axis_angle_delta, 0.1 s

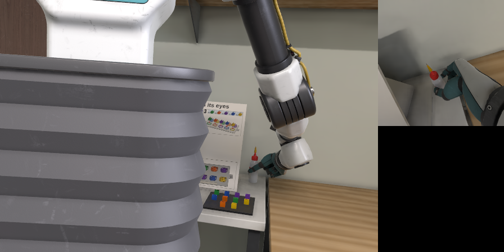R 565 -396 50, 50 65 -56, 79 -61 0, 14, tips 15 26 125, 15 65 126, 7 45 63, -10 43 56, -22 42 51. Base. Camera -571 -117 336, 99 -4 -13, -3 -100 6

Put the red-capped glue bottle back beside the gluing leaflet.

position: 0.0 0.1 -0.4; gripper: 0.0; thumb: 0.1 1.2 -0.3; index: 0.2 -1.1 -0.3; middle: 0.0 -0.1 0.0; ring: 0.0 0.0 0.0; little: 0.1 -0.1 0.1
base: 0.0 0.0 0.0
